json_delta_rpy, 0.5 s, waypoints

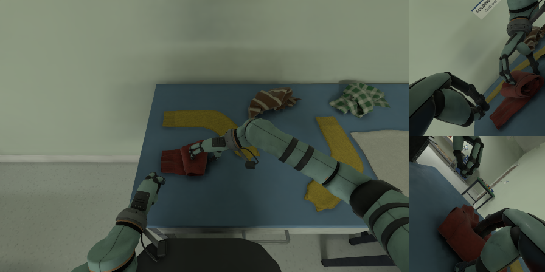R 423 6 823, 1 35 -94, 3 94 35, 51, tips 13 8 104, 17 71 105, 3 71 106. L 321 122 872, 60 -11 -79, -78 14 -61, 0, tips 11 -40 102, 20 -40 103, 2 -41 106. Base. Head 0 48. Camera 130 0 1366, 58 0 -82, 0 -100 0

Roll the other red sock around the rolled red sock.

{"right": {"position": {"x": -0.2, "y": 3.4, "z": -1.4}, "rotation": {"roll": 0.9, "pitch": 0.1, "yaw": 0.0}, "grip": 0.41, "thumb": {"thumb_x": 0.1, "thumb_y": 8.1, "thumb_z": 0.0}, "index": {"index_x": 0.3, "index_y": -9.1, "index_z": 0.0}, "middle": {"middle_x": 0.0, "middle_y": -10.7, "middle_z": -0.9}}, "left": {"position": {"x": 0.1, "y": 0.0, "z": 0.0}, "grip": 0.01, "thumb": {"thumb_x": -2.6, "thumb_y": 2.5, "thumb_z": 0.9}, "index": {"index_x": -0.4, "index_y": 0.8, "index_z": -0.4}, "middle": {"middle_x": -0.3, "middle_y": -1.1, "middle_z": 0.2}}, "base": {"forward": 0.1, "left": 0.0, "turn_left": 0.0}}
